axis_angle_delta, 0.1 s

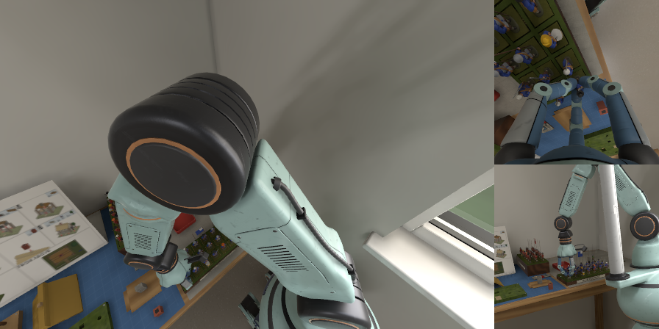R 253 236 52, -8 -2 -100, -53 85 2, 5, tips 0 -8 146, 11 6 147, -10 6 146. Base. Head -41 46. Camera 34 157 698, 53 -46 -72, -65 -76 0

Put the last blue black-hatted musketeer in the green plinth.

position: 0.0 0.0 0.0; gripper: 0.9; thumb: 0.0 -0.3 0.0; index: 0.3 0.2 0.0; middle: -0.3 0.2 0.0
base: 0.0 0.0 0.0
